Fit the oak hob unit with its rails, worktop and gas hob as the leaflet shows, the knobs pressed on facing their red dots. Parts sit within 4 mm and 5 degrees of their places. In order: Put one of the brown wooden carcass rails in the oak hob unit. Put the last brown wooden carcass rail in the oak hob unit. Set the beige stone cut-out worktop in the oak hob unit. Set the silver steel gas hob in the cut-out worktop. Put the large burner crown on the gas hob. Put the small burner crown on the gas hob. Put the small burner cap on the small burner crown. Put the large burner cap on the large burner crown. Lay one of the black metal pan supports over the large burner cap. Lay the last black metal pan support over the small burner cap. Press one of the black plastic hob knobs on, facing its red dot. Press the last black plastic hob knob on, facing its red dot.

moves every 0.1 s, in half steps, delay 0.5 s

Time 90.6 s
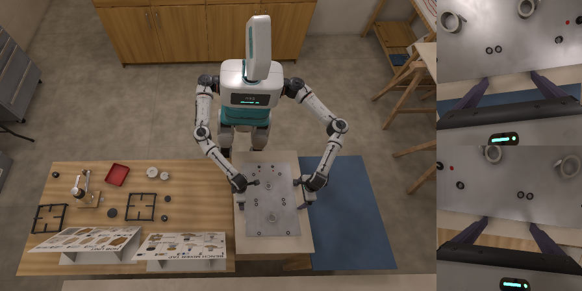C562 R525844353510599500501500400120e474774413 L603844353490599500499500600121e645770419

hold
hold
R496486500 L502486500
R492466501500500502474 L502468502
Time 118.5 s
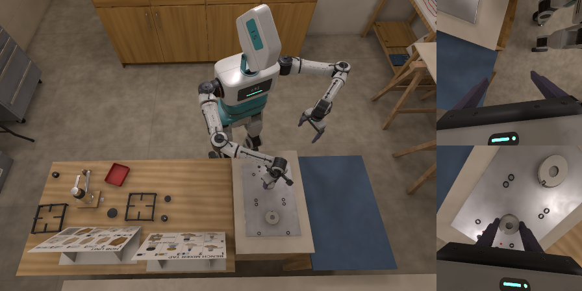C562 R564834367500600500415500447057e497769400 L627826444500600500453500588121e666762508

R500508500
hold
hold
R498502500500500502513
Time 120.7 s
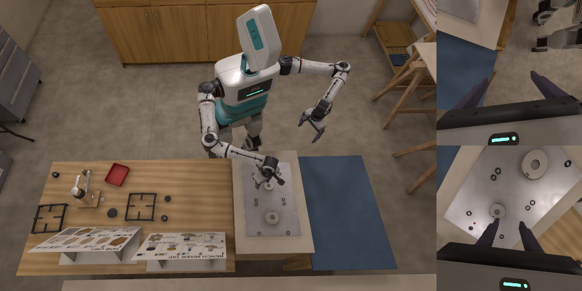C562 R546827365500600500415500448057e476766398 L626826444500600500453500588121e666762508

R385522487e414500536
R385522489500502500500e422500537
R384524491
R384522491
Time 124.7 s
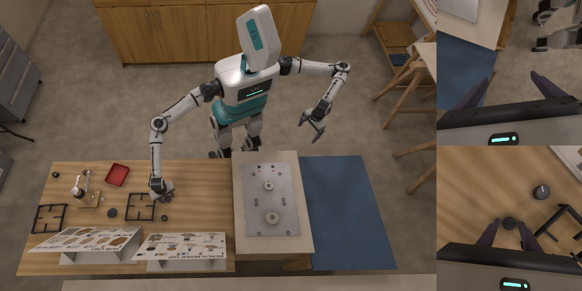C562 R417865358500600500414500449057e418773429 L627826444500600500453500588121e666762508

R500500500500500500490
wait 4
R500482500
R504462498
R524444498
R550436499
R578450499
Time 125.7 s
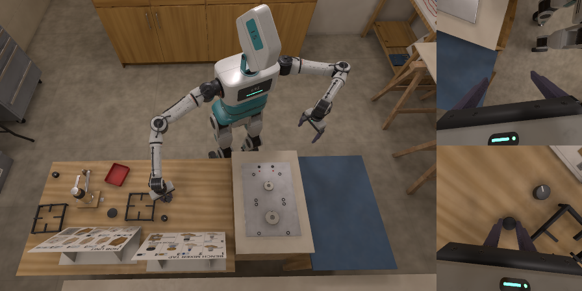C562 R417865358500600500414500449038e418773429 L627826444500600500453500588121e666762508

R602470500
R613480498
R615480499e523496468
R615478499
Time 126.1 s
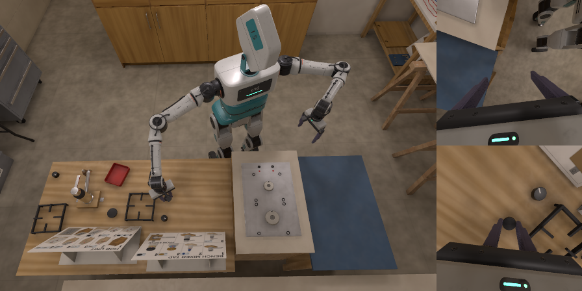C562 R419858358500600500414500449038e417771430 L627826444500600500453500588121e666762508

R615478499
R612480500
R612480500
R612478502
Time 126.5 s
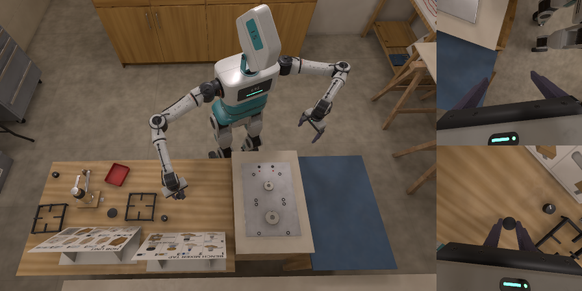C562 R443849357500600500414499449038e419770427 L627826444500600500453500588121e666762508

R614478505
R614480507e558496457
R612480506
R612478508
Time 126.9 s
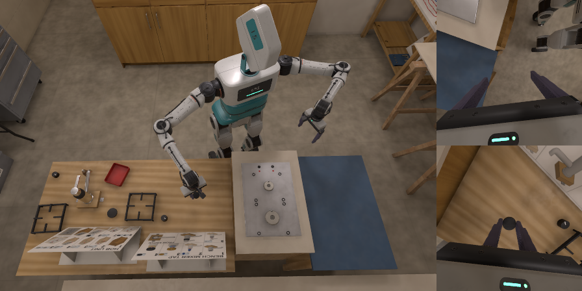C562 R465845357500600500414500449038e425770421 L627826444500600500453500588121e666762508

R611478512
R613478513
R613478513
R613478515e585490476
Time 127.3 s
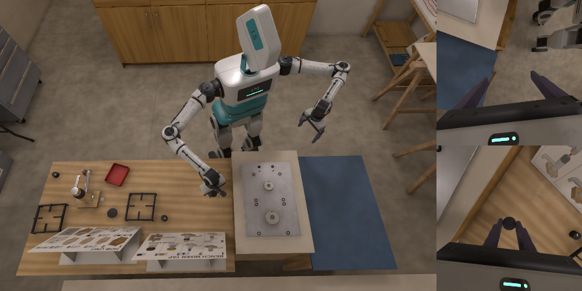C562 R489840358500600500414500449038e437771411 L627826444500600500453500588121e666762508

R611480516e588484480
R611480518
R611478518
R609478516
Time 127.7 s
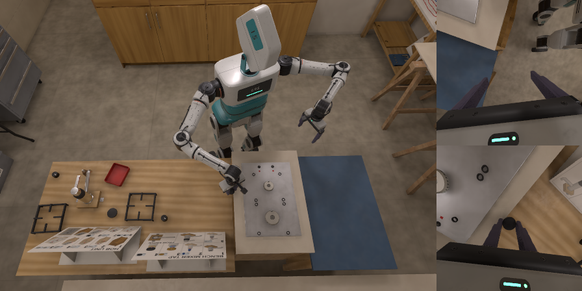C562 R517835360500600500414500449038e458770401 L627826444500600500453500588121e666762508

R603480516
R583484512
R558490507
R530494505498502498500
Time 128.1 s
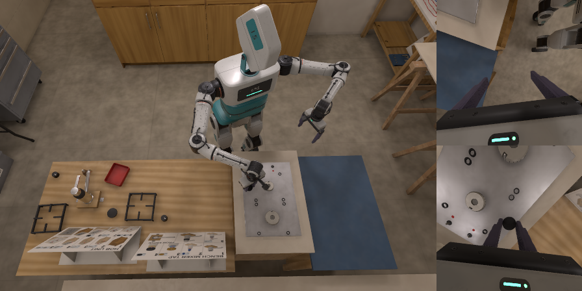C562 R539831364500600500414500449038e473768398 L627826444500600500453500588121e666762508

hold
hold
hold
hold
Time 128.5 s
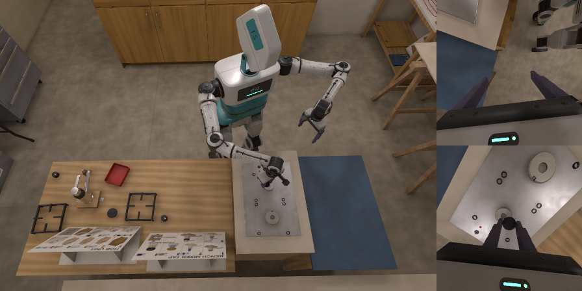C562 R562827367500600500414500449038e496766400 L627826444500600500453500588121e666762508

hold
hold
R500514498
R500528498502498502500
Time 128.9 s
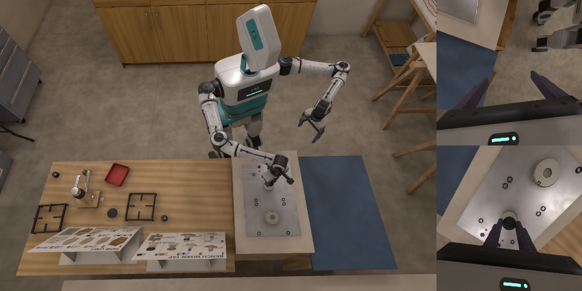C562 R564826367500600500414500450038e496766400 L627826444500600500453500588121e666762508

R500538500e504512502
R500540502e500510500
R500532500e498510500
R500520500e500510500
R500510500
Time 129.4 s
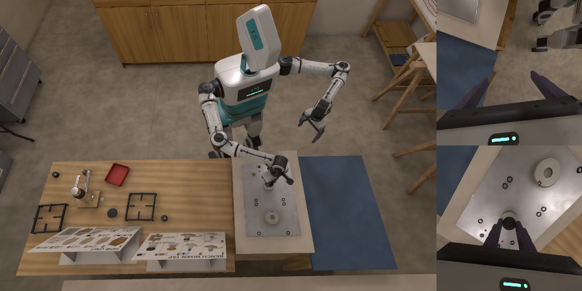C562 R564829367500600500414500449038e497767400 L627826444500600500453500588121e666762508

hold
hold
hold
R500502500500500500513 L520502506500500500460
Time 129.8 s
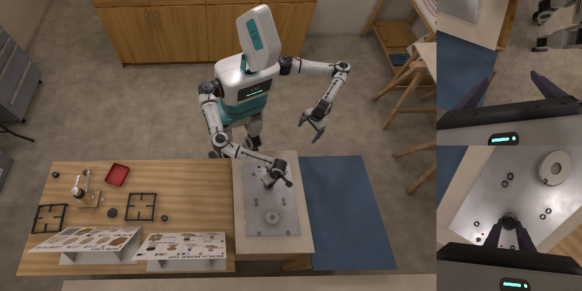C562 R564836367499600501414500449038e497769400 L627826444500600500453500588121e666762508

R500500500 L543502512500502500460
R500486500 L571502517500502500460
R496470502 L592504521500502500500
R475460514 L604504526500504500463
R449462527 L608504528
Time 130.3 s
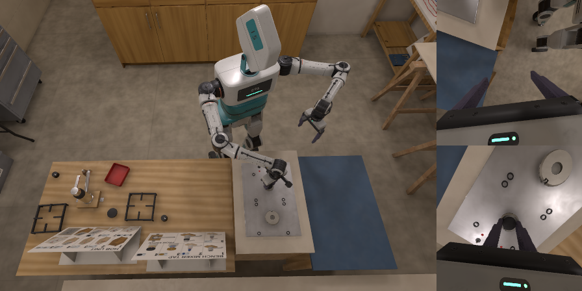C562 R564836367500600501414500449038e497770400 L628826445500600500453500588121e666762509

R424474537 L608504528500504498500e498496546
R409488546 L608504526
R403496549 L608502526500504498500
R403496551 L608504528
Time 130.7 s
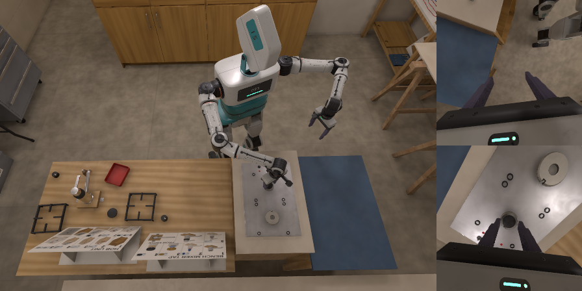C562 R562831369500600500414500449051e494767399 L647826449499600500455499589081e668764521

R403496551 L608504528500502498500
R403496551 L608504526498504498500
R405496549e405494531 L608504526498504498500
R411496546e416492534 L608504526500504498500
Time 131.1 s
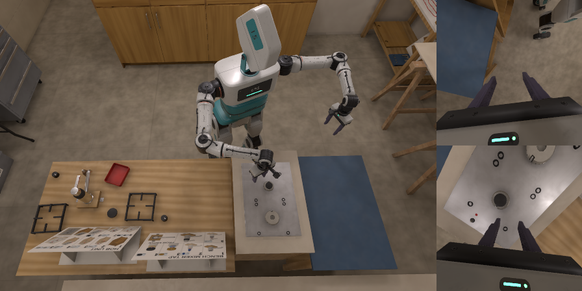C562 R544827378500600499414500449051e472767398 L671827455499600501457499590075e668764530

R430496536e437494530 L606504524
R451498526 L598504523500502498500
R475500514 L579504517500504498500
L555502511
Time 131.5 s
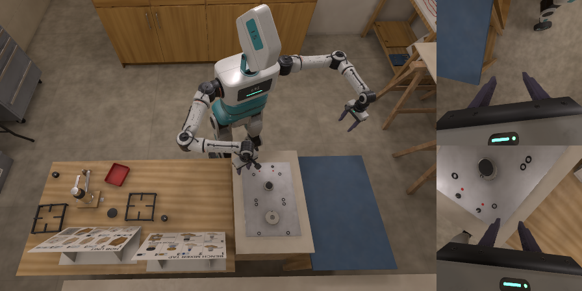C562 R526826387500600499414500449051e455768402 L691828460499600500459500591075e667764531

L528500505
L508500499
hold
hold
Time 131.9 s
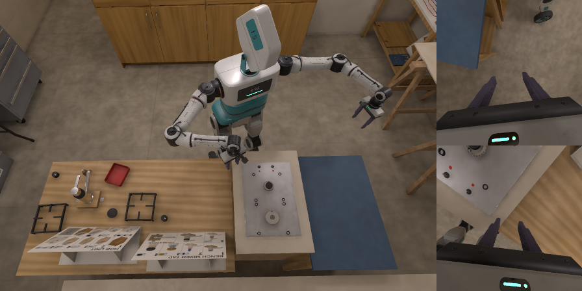C562 R512825394500600500414500449051e439767409 L715829467498600500462499592075e668765524

hold
hold
B499500498
B498500492
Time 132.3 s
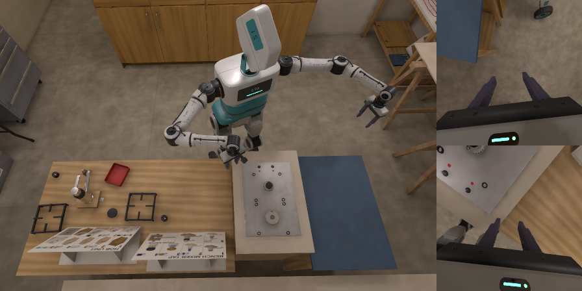C562 R512825394500600500414500449051e439767409 L719829467499600500462500593075e668765522

B497500484
B496500475
R498500500 L498500498 B495500466
R498500500500502500500 B494500458
B493501451
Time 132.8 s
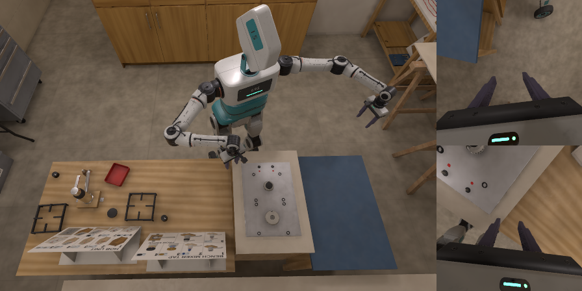C562 R512825395500600500414500449051e438767411 L718829466500600500463500593075e668765521

R498500500 L500500498 B491501444
L500500498 B490500438
R498500502 B490500433
B489501428
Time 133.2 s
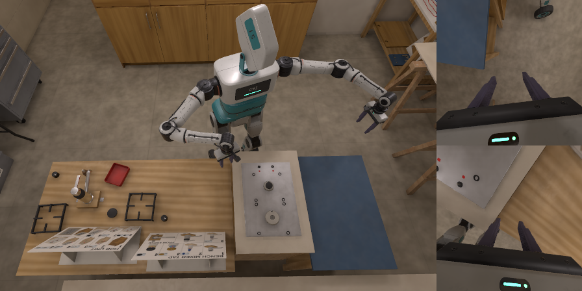C562 R503825398500600500411500455051e431767418 L714829455500600500469500595075e668765513

B488501424
L500500500 B488501422
B488501420
B487501419
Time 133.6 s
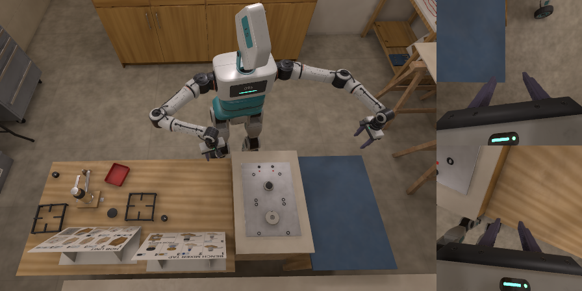C562 R483825407500600500404500472051e416767439 L701829428500600500485499599075e665765493

B487501418
B487501419
B488501421
B488501424
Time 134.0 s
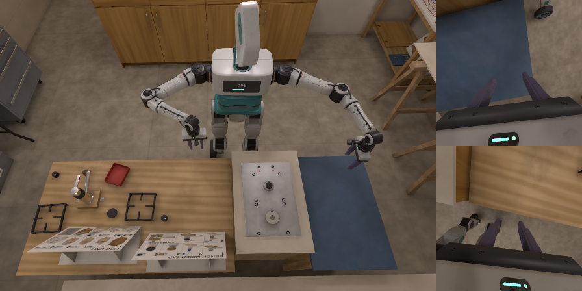C562 R456825429500600500400500497051e398767482 L672829392500600501511499599075e652765461

B489501428
B490500433
B491500438
B491501444
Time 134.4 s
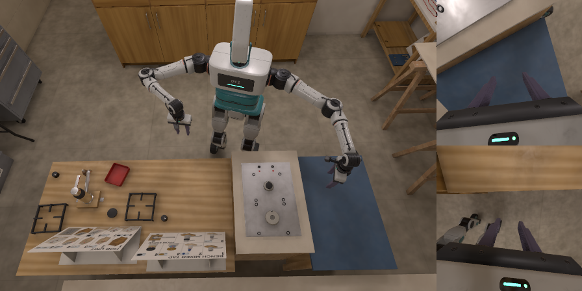C562 R438825451500600500402500519051e394767511 L641829369500600501533499595075e639765443

L502500500 B492501450
B493500458
R500500498 B495500466
L500500500 B496500474
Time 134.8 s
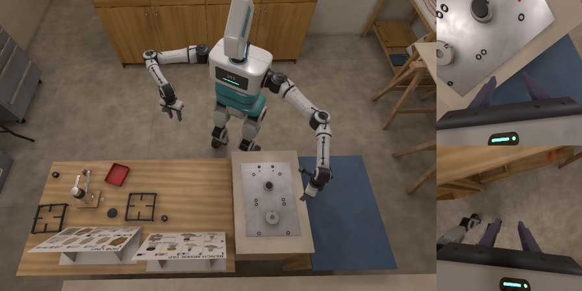C562 R425825481500600500409500543051e397767553 L601829351500600501555499584075e616765422

B497500482
R502500498 L504500500 B499500491
L504500500
hold
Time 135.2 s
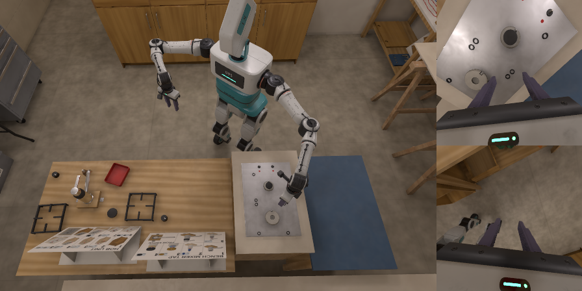C562 R421825497500600500416500554051e401767569 L579829346500600501565499576075e605765416

hold
hold
hold
hold
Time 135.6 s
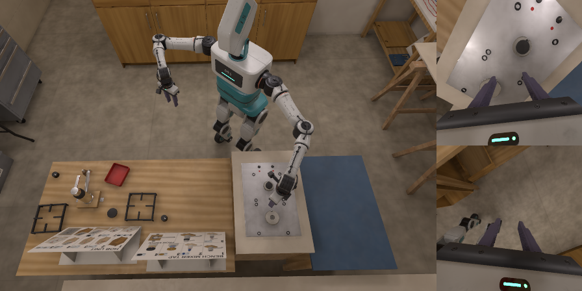C562 R420825505500600500419500559051e404767578 L569829345500600500570499572075e599765413

B501500499
B506500493
B515500483
B525499471
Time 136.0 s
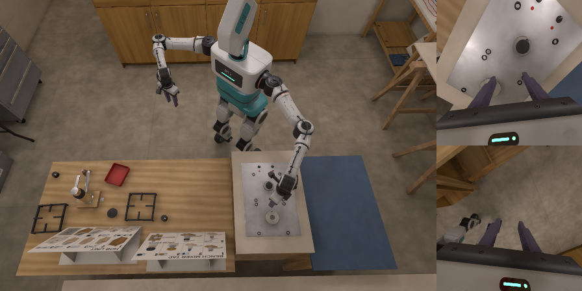C562 R420826504500600501419500559051e404767577 L569829345500600500569500572075e599765413

R496502500 L494502497 B535499460
L494500499 B544498450
L496500500 B551497441
R498502500 L496500500 B557497434
L496500500 B562496429
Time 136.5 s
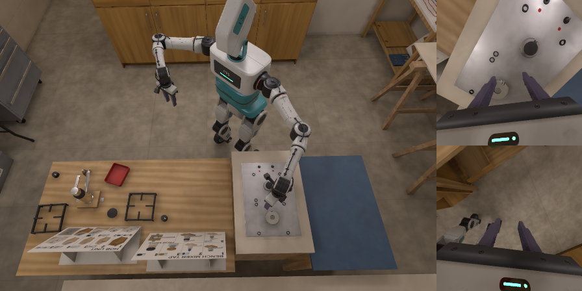C562 R417825506500600500421500562051e403767578 L560829341500600500572500570075e595765410

B565495425
B566495423
L498498502 B566495423
R502500502 B565495424
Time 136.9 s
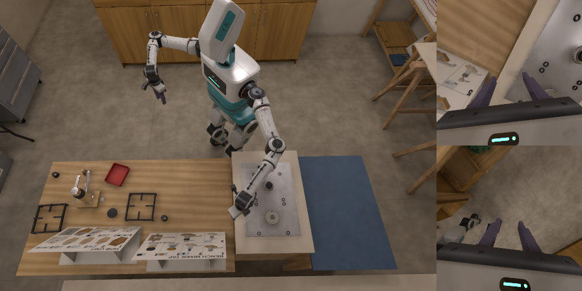C562 R395825513500600500434500575051e396767587 L505829323500600500584500555075e549765384

B562496427
B558497433
B552497440
B545497448
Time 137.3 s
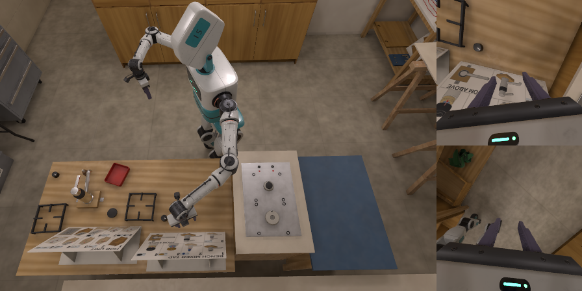C562 R372825527500600500453500588051e390767599 L434829317500600501594499534075e491765365

L504498500 B537498457
R500498500 B528499467
R500498498 B518500479
L504500498 B508500491
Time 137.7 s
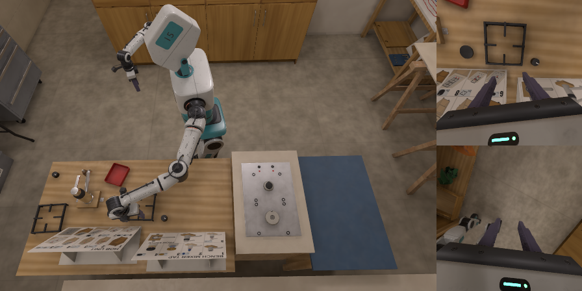C562 R354826543501600500473500596051e387767610 L372829325501600500599499514075e438765361

R502498498 L506500497
hold
hold
hold
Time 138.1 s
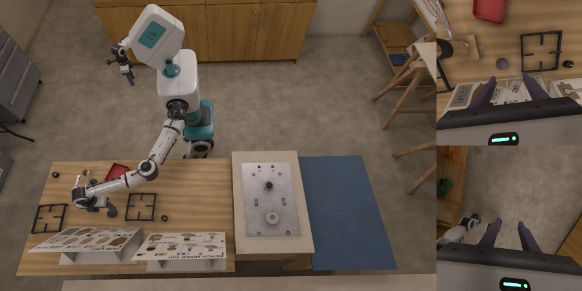C562 R346826553501600500483500599051e386767616 L342829335501600500600499503075e411765363

L496524504
L493550507
L489578511500502500500
L485594513
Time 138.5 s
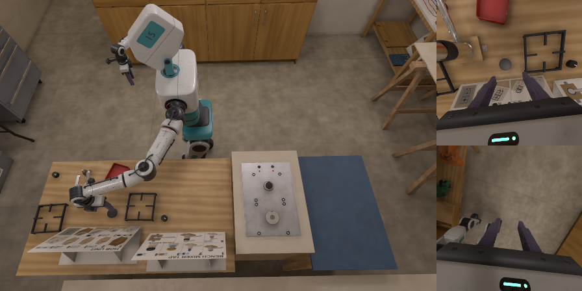C562 R346825553501600500483500599051e386767616 L342829334500600500600500503075e411765363

L487584511
L491560507500502502500
L496530504
L498508502
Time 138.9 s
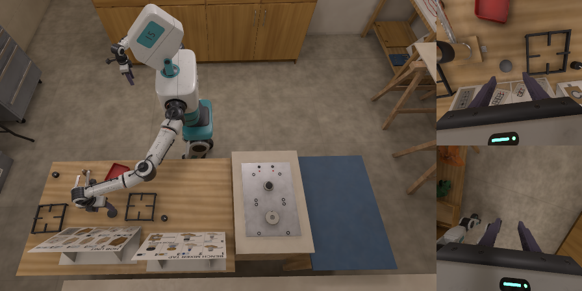C562 R346825553500600500483500599051e386767616 L340839336501600500600499503075e410768363

hold
hold
hold
hold
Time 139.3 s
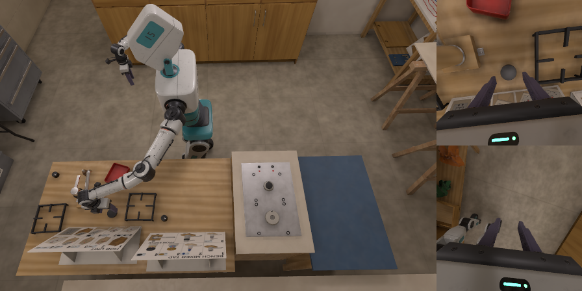C562 R346825553501600500483500599051e386767616 L338853338500600500600500501075e407773365

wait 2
L500516498
L498534498
L498546500
L498548500
L500540498
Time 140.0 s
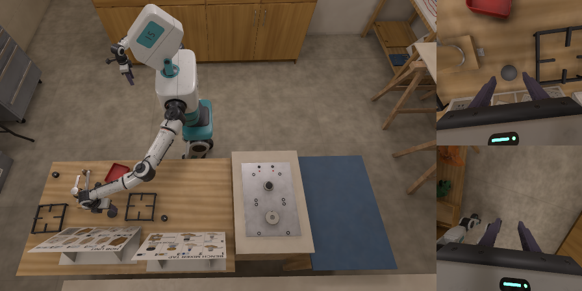C562 R346825553501600500483500599051e386767616 L338853338500600500600500501075e407773365

L500526500
L500512500
hold
hold
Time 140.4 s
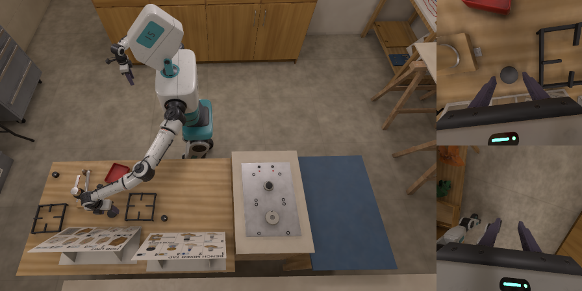C562 R346825553501600500483500599051e386767616 L338862337500600500600500501075e405777366

L500500498500500500460
L500500498500500498460
L500500500500500498460
hold
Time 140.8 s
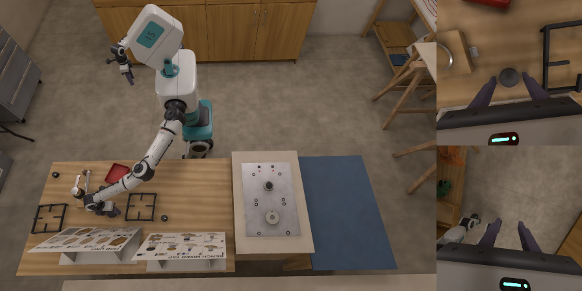C562 R346825553501600500483500599051e386767616 L338865338500600500600500501075e404778367

hold
L500500500500500502460
L500500500500500502490
L500500500500500500490
L500500500500500498490
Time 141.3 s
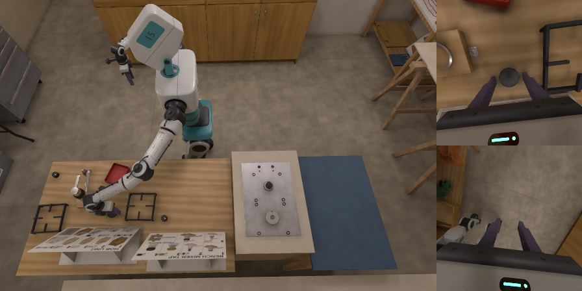C562 R346825553501600500483500599051e386767616 L338865337501600500600499501071e403778368

hold
hold
hold
hold
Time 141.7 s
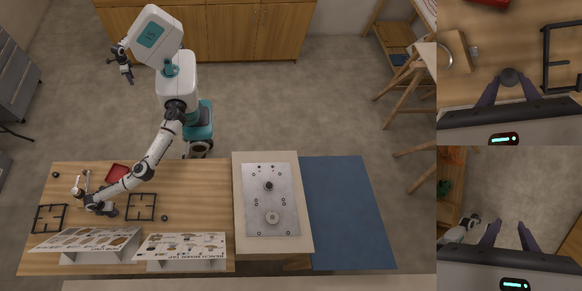C562 R346825553501600500483500599051e386767616 L338865337500600500600500501056e404778367

hold
hold
hold
hold
L502500500
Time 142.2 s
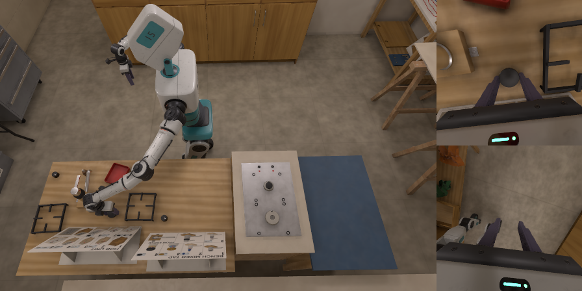C562 R346825553501600500483500599051e386767616 L338865337501600500600499501056e403778368

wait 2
L500500500
L500496500
L500482500
L500462498e513476491
L511438493e524466484
L526420484500502500500
L543416468
L560422455500502500500
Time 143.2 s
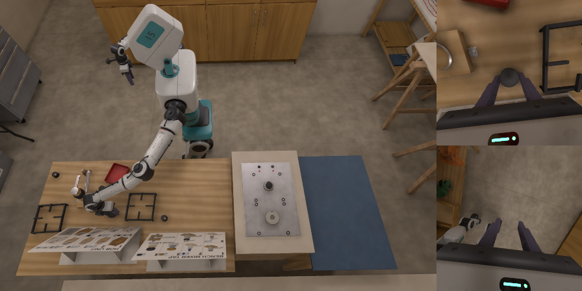C562 R346825553501600500483500599051e386767616 L338865337501600500600499501056e404778367

L569424452502504500500
L571426450
L569426450500504500500
L569426450
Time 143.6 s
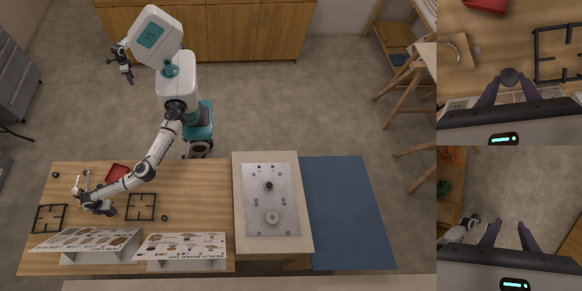C562 R346825553501600500483500599051e385767616 L342850335500600499600500500056e412770363

L569426450500504498500
L569426450500504498500
L569426450500504498500
L569426450498504500500
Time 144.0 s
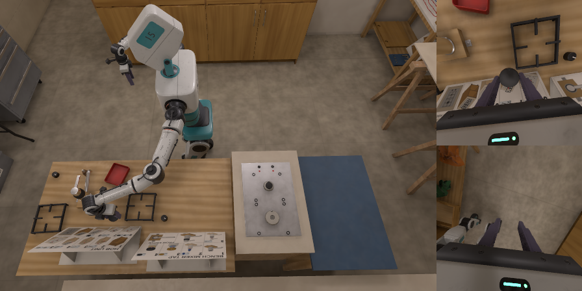C562 R346825553501600500483500599051e385767616 L357834324500600500600500498056e424766359

L567428450498504500500
L563432454
L550446464500502498500
L534464475
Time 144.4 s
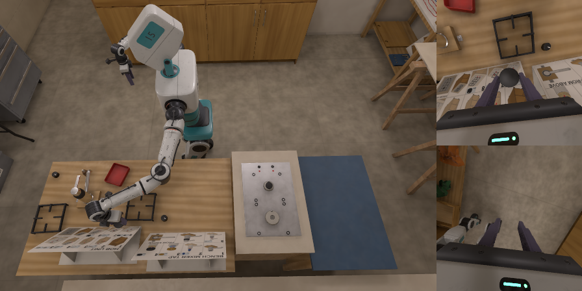C562 R346825553501600500483500599051e386767616 L370820314500600500600500495056e430764358

L515482485498502498500
hold
L498498500
hold
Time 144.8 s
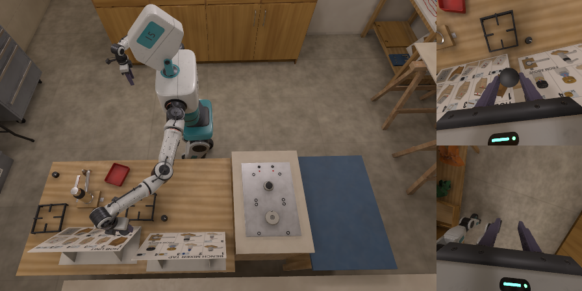C562 R346825553501600500483500599051e385767616 L386802303499600500600501493056e429760358

B499500501
B499500506
B500500515
B500500525
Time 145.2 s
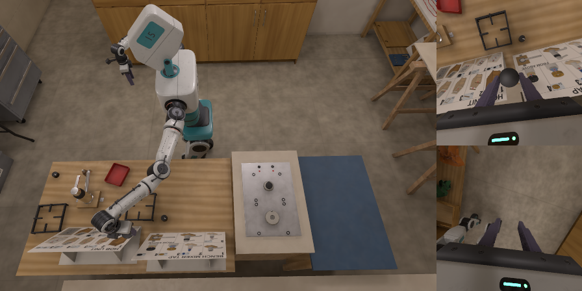C562 R346825553501600500483500599051e386767616 L389799300500600500600500491056e428759359

L502500498 B499500535
R500500498 B499500545
B499500554
L502500500 B499500561
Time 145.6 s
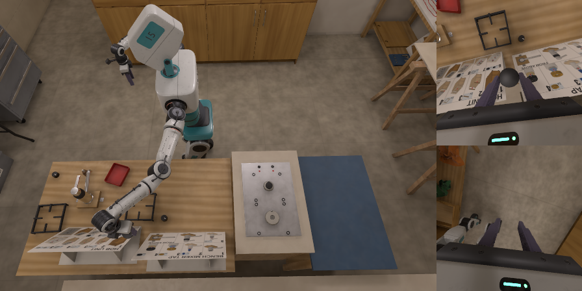C562 R346825553501600500482500598051e385767616 L391799300500600500600500492056e429759358

B499500567
B499500573
R500500498 B499500576
B499500578
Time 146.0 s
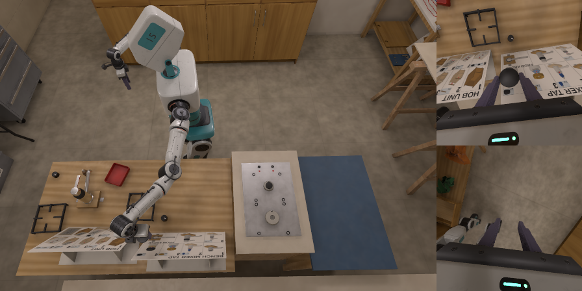C562 R340825539501600500470500596051e368767605 L416799294500600500600500505056e450759357

L502498500 B499500579
L502498500 B499500578
B499499576
B499499572
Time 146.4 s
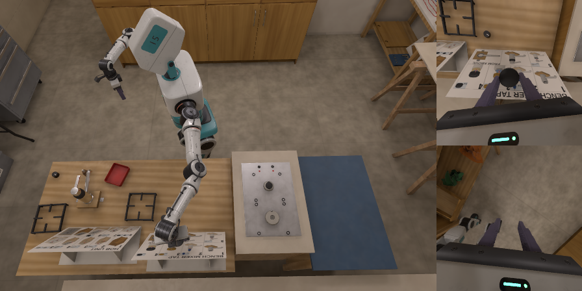C562 R334825519501600500454500589051e352767591 L454799291500600500597500522056e472759359

B499500567
L498500500 B499501561
B499500554
R500500502 B499500545
